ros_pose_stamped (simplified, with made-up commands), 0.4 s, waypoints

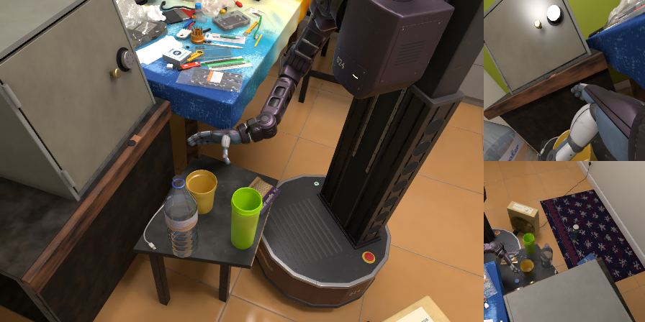R 436 -131 216, 79 50 -34, 53 -85 0, 81, tips 12 -31 89, 18 110 90, 3 111 91, -11 111 88, -26 105 69. Camera 698 609 1041, -31 -60 -73, -92 39 6
pose: {position: {x: 0.4363, y: -0.1309, z: 0.2163}, orientation: {x: -0.787, y: -0.227, z: -0.551, w: 0.160}}
gripper: {position: 0.0806}
thumb: {thumb_x: 0.0123, thumb_y: -0.0310, thumb_z: 0.0888}
index: {index_x: 0.0178, index_y: 0.1104, index_z: 0.0896}
middle: {middle_x: 0.0033, middle_y: 0.1107, middle_z: 0.0909}
ring: {ring_x: -0.0108, ring_y: 0.1109, ring_z: 0.0877}
little: {little_x: -0.0260, little_y: 0.1054, little_z: 0.0695}

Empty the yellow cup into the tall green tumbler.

finished: true
